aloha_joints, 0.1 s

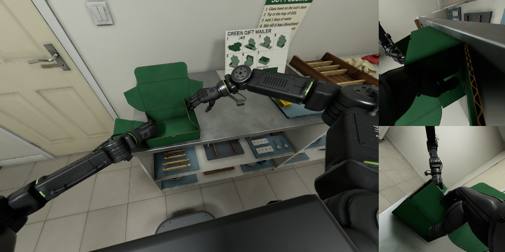R joints 84 56 -94 94 138 -49 -80, 516 -142 124, 14 32 -94, -4 95 32, 64, tips 13 1 104, 17 76 106, 4 78 105, -11 78 102, -23 79 90. L joints 41 48 -69 114 2 -26 -20, 541 78 47, 92 -1 -40, 1 100 1, 0, tips 17 -33 105, 14 -42 104, 5 -38 53, -9 -36 47, -19 -35 43. Torso joints 711. Base. Head -12 52. Camera 126 -17 534, 60 -13 -79, -21 -98 0
[0.711, 0.835, -1.209, 1.993, 0.042, -0.456, -0.343, 0.00, 0.017, -0.033, 0.105, 0.014, -0.042, 0.104, 0.005, -0.038, 0.053, -0.009, -0.036, 0.047, -0.019, -0.035, 0.043, 1.467, 0.974, -1.643, 1.647, 2.406, -0.847, -1.390, 0.79, 0.013, 0.001, 0.104, 0.017, 0.076, 0.106, 0.004, 0.078, 0.105, -0.011, 0.078, 0.102, -0.023, 0.079, 0.090, 0.711, 0.000, 0.000, 0.000, -0.209, 0.906]

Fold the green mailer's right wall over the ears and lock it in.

[0.658, 0.825, -1.171, 1.981, -0.032, -0.427, -0.330, 0.00, 0.020, -0.072, 0.079, 0.022, -0.010, 0.080, 0.005, -0.038, 0.053, -0.009, -0.036, 0.047, -0.018, -0.035, 0.043, 1.494, 0.917, -1.724, 1.722, 2.219, -0.686, -1.288, 0.81, 0.013, 0.001, 0.104, 0.018, 0.080, 0.105, 0.003, 0.078, 0.105, -0.011, 0.078, 0.102, -0.023, 0.079, 0.090, 0.710, 0.000, 0.000, 0.000, -0.209, 0.906]
